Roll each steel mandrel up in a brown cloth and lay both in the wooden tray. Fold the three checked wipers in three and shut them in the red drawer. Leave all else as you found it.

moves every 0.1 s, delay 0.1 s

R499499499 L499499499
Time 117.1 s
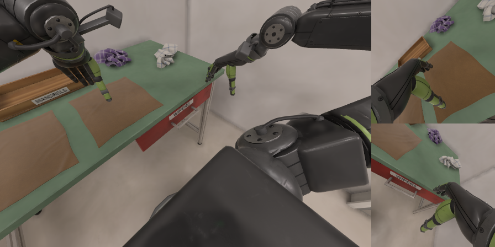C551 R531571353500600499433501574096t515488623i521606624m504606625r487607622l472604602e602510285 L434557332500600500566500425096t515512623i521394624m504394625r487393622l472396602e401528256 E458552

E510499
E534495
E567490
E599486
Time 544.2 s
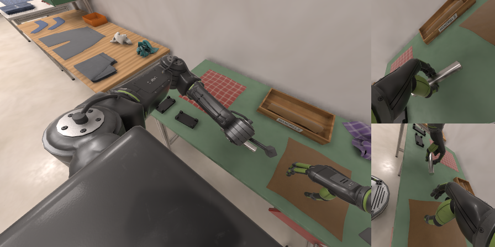C557 R596620264500600500462500593056t515511624i524582625m506582625r490540566l478539560e613556169 L556628311500600500435499424020t515467624i523432625m506432625r490457556l478458551e485568346 E540558

hold
hold
hold
L498497501
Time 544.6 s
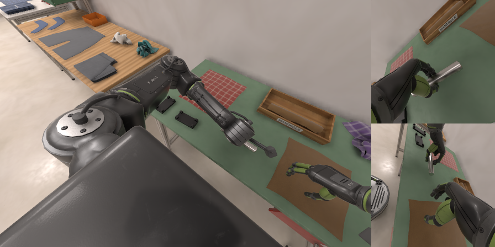C557 R596620264500600500462500593056t515511624i524582625m506582625r490540566l478540560e613556169 L556628311500600500436500423020t515467624i523432625m506432625r490457556l478458551e485568346 E540558

L497497501
hold
hold
hold
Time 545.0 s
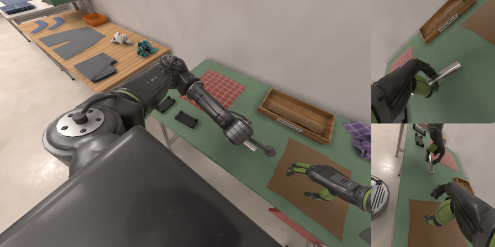C557 R596620264500600500462500593056t515511624i524582625m506582625r490540566l478539560e613556169 L555628311500600500436500424020t515467624i523432625m506432625r490457556l478458551e484568346 E540558

Lt502474490i499516495 B500498500
B500493500
B501484500
B501475500
B501466500
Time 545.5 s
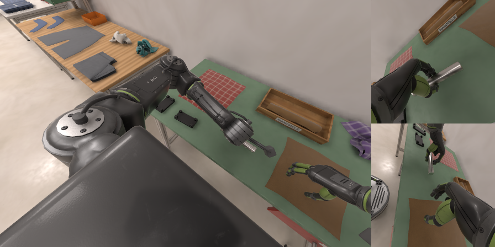C557 R596619264500600500462500593056t515511624i524582625m506582625r490540566l478540560e615556168 L556628311501600499436500424020t514468624i523433625m506432625r490457556l478458551e486568345 E540558

B501459500
B502452500
B502448500
B502444500
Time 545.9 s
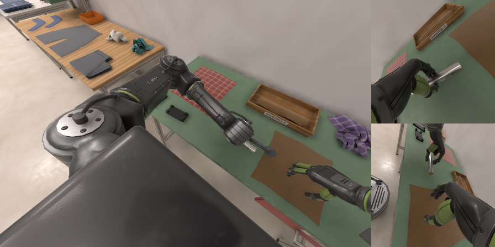C557 R596620264500600500462500593056t515511624i524582625m506582625r490540566l478539560e614556169 L556628311501600500435500424020t514468624i523433625m506432625r490457556l478458551e485568346 E540558

Lt504473489 B502443500
B502442500
B502443500
B502445500
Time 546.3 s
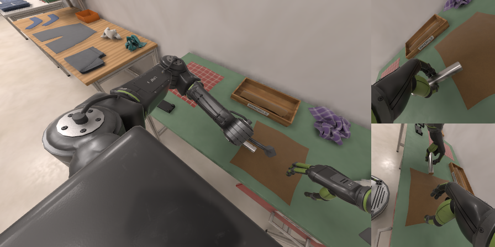C557 R596620264500600500462500593056t515511624i524582625m506582625r490540566l478540560e613556169 L556628311500600500436500424020t514468624i523433625m506432625r490457556l478458551e484568346 E540558

B502448500
B501453500
B501460500
B501468500
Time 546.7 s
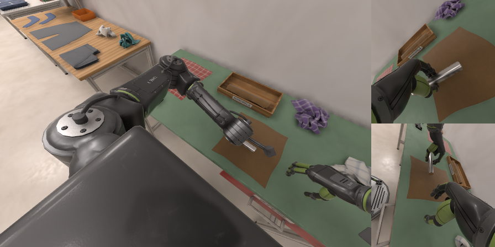C557 R595620265500600500462500593056t515511624i524582625m506582625r490540566l478539560e613556170 L555628311500600500436500424020t515468624i523433625m506432625r490457556l478458551e483568347 E540558

B501476500
B501484500
hold
hold
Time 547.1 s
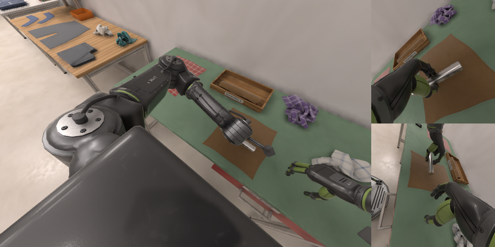C557 R595620265500600500462500593056t515511624i524582625m506582625r490540566l478539560e613557170 L555628312500600500436500424020t515468624i523433625m506432625r490457556l478458551e483568347 E540558

hold
hold
hold
hold
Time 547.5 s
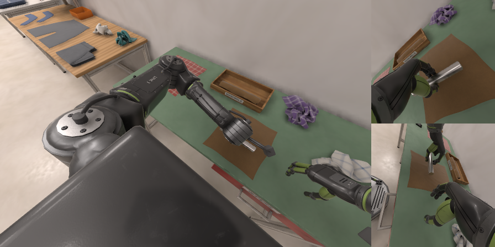C557 R596619264500600500462500593056t515511624i524582625m506582625r490540566l478540560e614556169 L555628311501600500436500424020t515468624i523433625m506432625r490457556l478458551e485568346 E540558

hold
hold
hold
E499500
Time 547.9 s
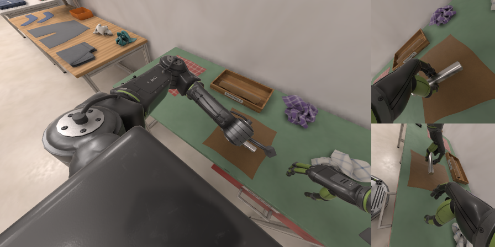C557 R596620264500600500462500593056t515511624i524582625m506582625r490540566l478539560e613556169 L556628311500600500436500424020t515468624i523433625m506432625r490457556l478458551e484568346 E540558

E486500
R499499499 E460500
E426500
E394500
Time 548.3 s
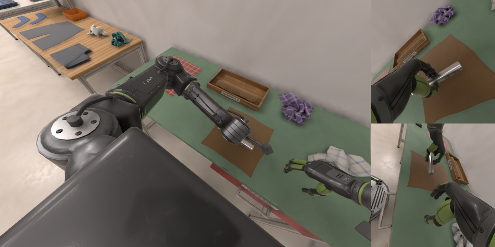C557 R595620267500600500460500591056t515511624i524582625m506582625r490540566l478540560e615556172 L553628313500600500438500422020t515468624i523433625m506432625r490457556l478458551e481568346 E538558

E371500
E361500
E363500
E379500
